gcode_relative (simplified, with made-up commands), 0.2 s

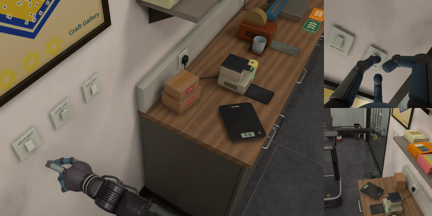R 2 943 1169, 3 97 -25, -100 3 0, 10, tips 0 0 147, 17 9 108, -17 10 108. Camera -251 374 2003, 56 38 -74, 57 -82 0

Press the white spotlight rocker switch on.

G91 G1 X-2.7 Y22.1 Z6.1 A1.5 B-0.3 C-0.3 S9.3
